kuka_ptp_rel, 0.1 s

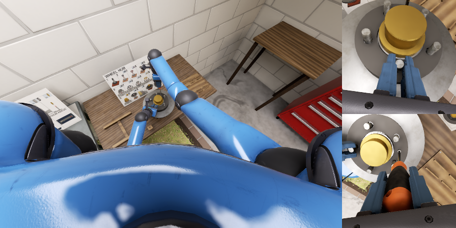R joints -34 53 42 0 -95 122, 605 130 257, 0 -1 -100, 100 3 0, 33. L joints -3 -17 106 12 -43 164, 485 160 130, 72 -19 -67, -25 -97 0, 13. Torso joints 823. Base. Camera 89 4 917, 40 3 -92, 8 -100 0

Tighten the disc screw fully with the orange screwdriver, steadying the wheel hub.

R: PTP_REL {A1 -0.03, A2 -0.14, A3 1.39, A4 -0.06, A5 -1.20, A6 -3.96}
R: GRIP(0.0)
L: PTP_REL {A1 0.03, A2 -0.01, A3 0.10, A4 0.05, A5 -0.08, A6 -0.03}
L: GRIP(30.2)
